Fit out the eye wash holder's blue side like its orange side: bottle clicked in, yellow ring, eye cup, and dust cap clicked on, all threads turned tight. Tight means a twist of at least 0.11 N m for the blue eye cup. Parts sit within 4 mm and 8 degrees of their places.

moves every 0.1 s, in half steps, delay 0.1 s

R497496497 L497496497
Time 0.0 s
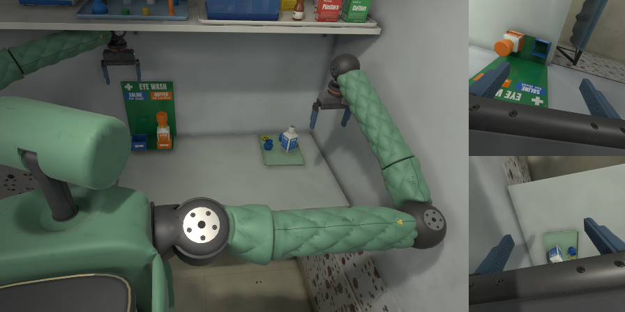C539 R592650480500600500402500481110e623649370 L397648540500600500402500481110e310615450

hold
R499496497 L499498497
hold
R499498497
R498500499
R498500499
R498500499
R500500500499500502500
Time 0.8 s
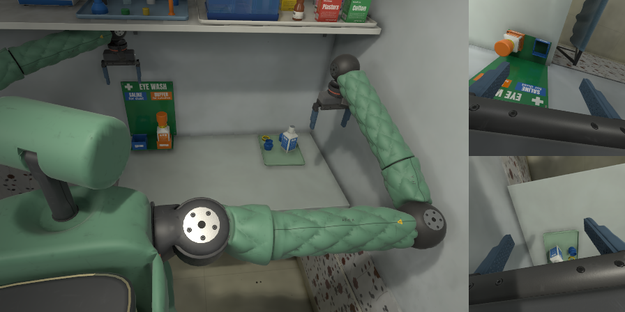C539 R592651481500600500402500481110e623649370 L397649540500600500402500481110e310615450

R500502500
R500504500e498506510
R500504500502500501500e498506514
R500502500501500503500e499504508
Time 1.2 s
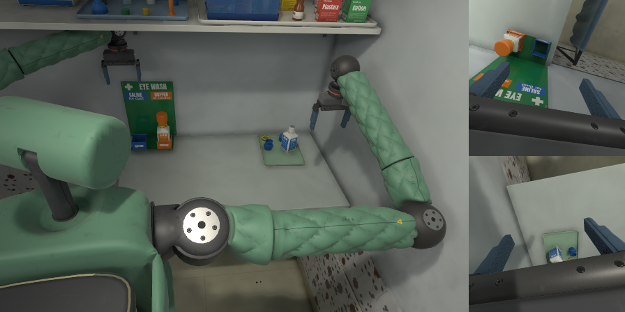C539 R593653481499600500402499481110e623650370 L397649540500600500402500481110e310615450

R500506500e498500514
R501504503e498498514
R501508503499498502500e498500514
R500506504e498502510
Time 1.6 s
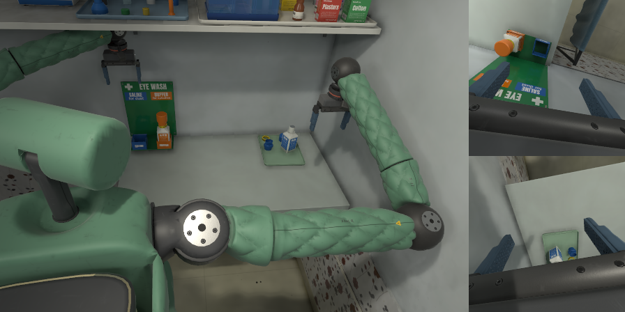C539 R593655482498600499402498481110e623652371 L397649540500600500402500481110e310615450

R499508502501500503500e498506510
R499508502501500503500e499504508
R501512503e499502513
R499510506499500502500e499498513
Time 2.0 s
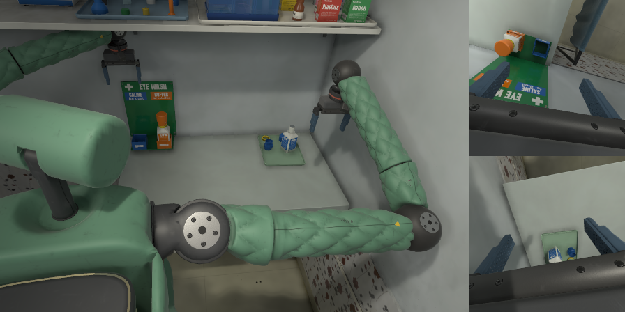C539 R594657483496600500402496480110e623654371 L397649540500600500402500481110e310615450

R498512505498500504500e498502514
R499510506501498503500e497502516
R499512506501498503500e497502516
R499512506e497502516
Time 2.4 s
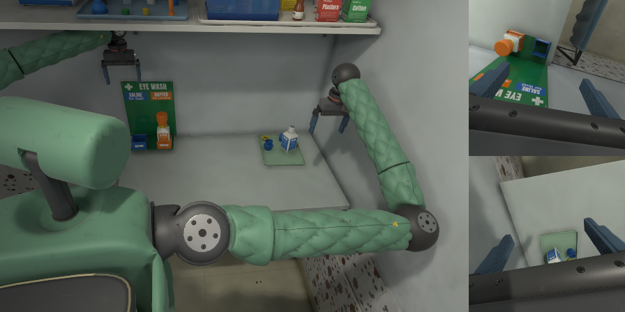C539 R594661485494600499402494479110e622656372 L397649541500600500402500481110e310615450

R499514506501500503500e497500516
R497514507500498504500e497502516
R497514507e497502516
R497516507499498502500e497500516
